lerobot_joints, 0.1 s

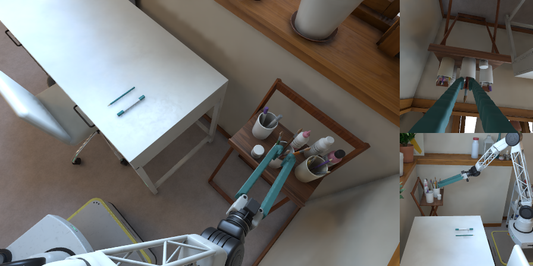R joints 35 18 124 122 44 -146, 947 -327 134, 93 6 -36, -7 100 1, 21. Torso joints 146. Camera 536 -279 873, 33 27 -91, 70 -71 5
{"j1.pos": 34.9, "j2.pos": 18.5, "j3.pos": 124.4, "j4.pos": 121.6, "j5.pos": 43.5, "j6.pos": -146.2, "grip.pos": 11, "t1.pos": 145.8}

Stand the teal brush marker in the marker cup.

{"j1.pos": 35.7, "j2.pos": 17.7, "j3.pos": 125.3, "j4.pos": 120.9, "j5.pos": 43.9, "j6.pos": -146.0, "grip.pos": 11, "t1.pos": 145.8}
